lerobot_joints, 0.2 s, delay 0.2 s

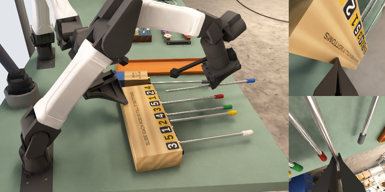R joints 13 45 62 41 85 21, 592 -148 850, 50 20 -84, 4 97 26, 7. L joints 70 25 108 -1 98 -83, 302 -171 859, 38 -65 -66, 33 -57 75, 0. Camera 194 -795 1310, 21 80 -57, 97 -26 0
{"right_j1.pos": 12.8, "right_j2.pos": 45.2, "right_j3.pos": 61.8, "right_j4.pos": 41.0, "right_j5.pos": 84.9, "right_j6.pos": 20.5, "right_grip.pos": 10, "left_j1.pos": 70.0, "left_j2.pos": 25.1, "left_j3.pos": 107.9, "left_j4.pos": -1.1, "left_j5.pos": 97.7, "left_j6.pos": -83.5, "left_grip.pos": 0}

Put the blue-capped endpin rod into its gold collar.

{"right_j1.pos": 7.8, "right_j2.pos": 42.8, "right_j3.pos": 62.7, "right_j4.pos": 43.5, "right_j5.pos": 85.5, "right_j6.pos": 14.6, "right_grip.pos": 0, "left_j1.pos": 70.0, "left_j2.pos": 25.1, "left_j3.pos": 107.9, "left_j4.pos": -1.1, "left_j5.pos": 97.7, "left_j6.pos": -83.5, "left_grip.pos": 0}
